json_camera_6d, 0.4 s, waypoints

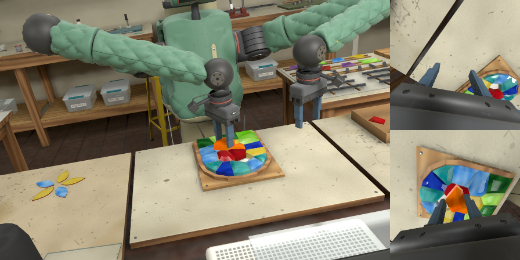R 89 31 1031, 13 89 44, -55 -31 77, 43. L 340 -32 1028, 12 89 44, -80 35 -48, 70. Camera 1371, -13 -89 -43
{"right": {"position": [0.089, 0.031, 1.031], "rotation": [-0.824, 0.342, -0.451, -0.552, -0.307, 0.775], "gripper": 0.043}, "left": {"position": [0.340, -0.032, 1.028], "rotation": [0.580, 0.293, -0.760, -0.805, 0.349, -0.480], "gripper": 0.070}}

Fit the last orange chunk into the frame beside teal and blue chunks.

{"right": {"position": [0.140, 0.041, 1.013], "rotation": [-0.874, 0.310, -0.375, -0.468, -0.328, 0.820], "gripper": 0.034}, "left": {"position": [0.339, -0.033, 1.028], "rotation": [0.584, 0.283, -0.761, -0.801, 0.354, -0.483], "gripper": 0.070}}
